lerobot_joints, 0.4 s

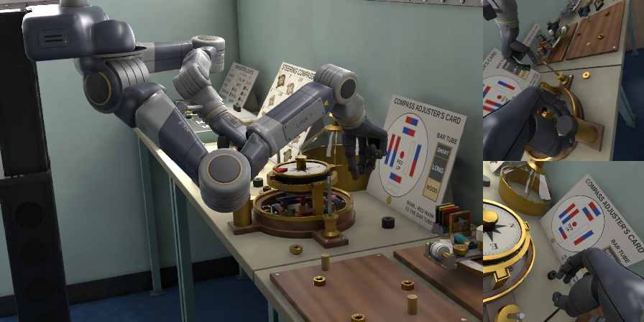R joints 49 59 -56 83 63 -80 -19, 573 -250 150, 0 -1 -100, 81 58 0, 21, tips 15 29 124, 23 65 126, 6 65 125, -10 40 66, -22 39 60. L joints 8 86 -98 114 48 -70 70, 346 -98 133, 2 1 -100, -71 70 0, 27, tips 14 -26 124, 24 -68 126, 6 -68 126, -10 -43 56, -22 -41 51. Torso joints 614. Base. Camera -53 -1599 588, 25 93 -26, 96 -28 -6
{"right_j1.pos": 49.3, "right_j2.pos": 59.5, "right_j3.pos": -55.8, "right_j4.pos": 83.0, "right_j5.pos": 63.5, "right_j6.pos": -79.7, "right_j7.pos": -18.7, "right_grip.pos": 22, "right_thumb_x.pos": 15.2, "right_thumb_y.pos": 28.8, "right_thumb_z.pos": 124.0, "right_index_x.pos": 23.4, "right_index_y.pos": 65.1, "right_index_z.pos": 125.8, "right_middle_x.pos": 5.9, "right_middle_y.pos": 65.3, "right_middle_z.pos": 124.9, "right_ring_x.pos": -9.8, "right_ring_y.pos": 39.9, "right_ring_z.pos": 66.2, "right_little_x.pos": -21.5, "right_little_y.pos": 38.6, "right_little_z.pos": 59.7, "left_j1.pos": 8.0, "left_j2.pos": 86.1, "left_j3.pos": -97.8, "left_j4.pos": 114.2, "left_j5.pos": 47.8, "left_j6.pos": -70.0, "left_j7.pos": 69.9, "left_grip.pos": 29, "left_thumb_x.pos": 14.3, "left_thumb_y.pos": -25.5, "left_thumb_z.pos": 124.4, "left_index_x.pos": 23.9, "left_index_y.pos": -67.7, "left_index_z.pos": 125.8, "left_middle_x.pos": 6.2, "left_middle_y.pos": -68.0, "left_middle_z.pos": 125.6, "left_ring_x.pos": -9.7, "left_ring_y.pos": -43.1, "left_ring_z.pos": 55.8, "left_little_x.pos": -21.8, "left_little_y.pos": -41.4, "left_little_z.pos": 50.7, "t1.pos": 614.3, "forward.pos": 0.0, "left.pos": 0.0, "turn_left.pos": 0.0}

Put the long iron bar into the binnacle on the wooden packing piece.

{"right_j1.pos": 49.3, "right_j2.pos": 59.4, "right_j3.pos": -55.8, "right_j4.pos": 83.0, "right_j5.pos": 63.5, "right_j6.pos": -79.7, "right_j7.pos": -18.7, "right_grip.pos": 22, "right_thumb_x.pos": 15.3, "right_thumb_y.pos": 28.8, "right_thumb_z.pos": 124.0, "right_index_x.pos": 23.3, "right_index_y.pos": 65.0, "right_index_z.pos": 125.8, "right_middle_x.pos": 5.9, "right_middle_y.pos": 65.3, "right_middle_z.pos": 124.8, "right_ring_x.pos": -9.8, "right_ring_y.pos": 39.8, "right_ring_z.pos": 66.2, "right_little_x.pos": -21.3, "right_little_y.pos": 38.6, "right_little_z.pos": 59.7, "left_j1.pos": 8.0, "left_j2.pos": 86.3, "left_j3.pos": -97.6, "left_j4.pos": 114.1, "left_j5.pos": 48.2, "left_j6.pos": -70.0, "left_j7.pos": 69.7, "left_grip.pos": 32, "left_thumb_x.pos": 14.4, "left_thumb_y.pos": -23.1, "left_thumb_z.pos": 124.5, "left_index_x.pos": 24.3, "left_index_y.pos": -70.0, "left_index_z.pos": 125.6, "left_middle_x.pos": 6.2, "left_middle_y.pos": -70.2, "left_middle_z.pos": 125.5, "left_ring_x.pos": -9.8, "left_ring_y.pos": -42.5, "left_ring_z.pos": 55.9, "left_little_x.pos": -21.4, "left_little_y.pos": -41.0, "left_little_z.pos": 51.4, "t1.pos": 614.3, "forward.pos": 0.0, "left.pos": 0.0, "turn_left.pos": 0.0}
